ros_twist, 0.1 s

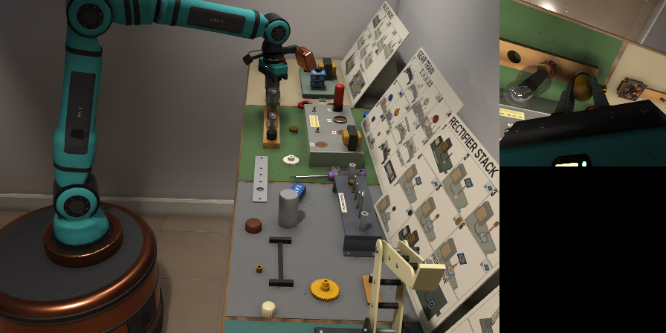R 722 -36 906, 0 0 -100, -13 99 -1, 29. Camera 67 -1564 1626, 30 80 -51, 94 -35 1

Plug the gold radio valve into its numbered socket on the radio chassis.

twist: {linear: {x: 0.004, y: 0.000, z: -0.003}, angular: {x: 0.00, y: 0.00, z: 0.00}}
gripper: {position: 0.000}
